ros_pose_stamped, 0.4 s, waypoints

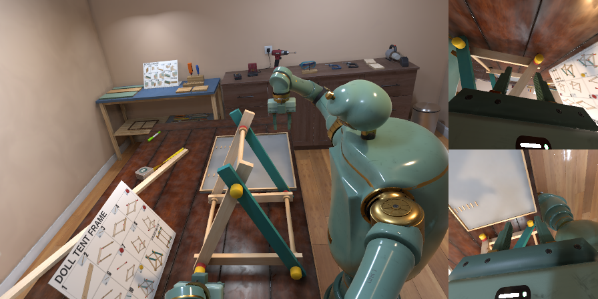R 285 -385 276, 0 0 -100, -100 7 0, 46. L 516 297 152, 0 -73 -68, 100 -2 2, 46. Base. Camera 336 786 825, 16 -86 -48, -99 -11 -12
right_pose: {position: {x: 0.2852, y: -0.3848, z: 0.2763}, orientation: {x: -0.682, y: 0.732, z: -0.001, w: 0.001}}
right_gripper: {position: 0.0460}
left_pose: {position: {x: 0.5162, y: 0.2973, z: 0.1520}, orientation: {x: 0.657, y: 0.641, z: -0.277, w: 0.285}}
left_gripper: {position: 0.0460}
base: {forward: 0.0000, left: 0.0000, turn_left: 0.000}

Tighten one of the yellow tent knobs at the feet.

right_pose: {position: {x: 0.2852, y: -0.3850, z: 0.2761}, orientation: {x: -0.682, y: 0.731, z: 0.000, w: 0.001}}
left_pose: {position: {x: 0.5921, y: 0.2063, z: 0.0935}, orientation: {x: 0.664, y: 0.702, z: -0.232, w: 0.112}}
